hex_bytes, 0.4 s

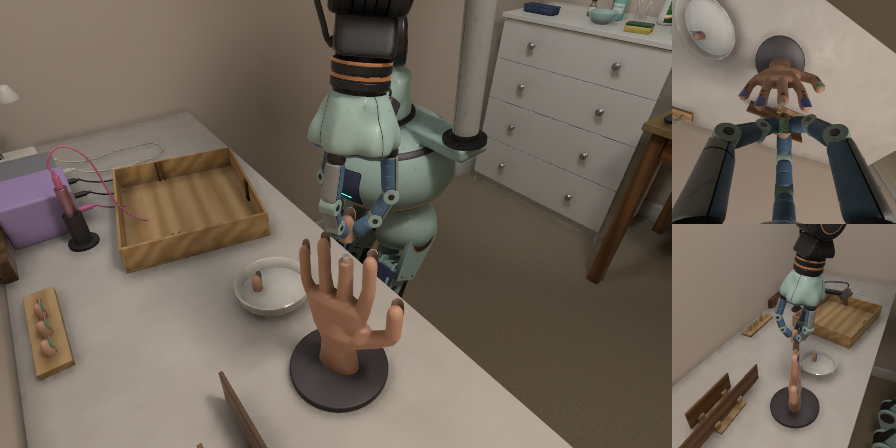R 9 294 400, -8 99 -15, 53 -8 -85, 11, tips 0 -15 145, 12 7 146, -9 5 145. Base. Camera 579, 0 59 81, 100 1 0

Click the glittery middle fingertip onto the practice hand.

8337C18F7800800800D91800800800800800800800800800800800800
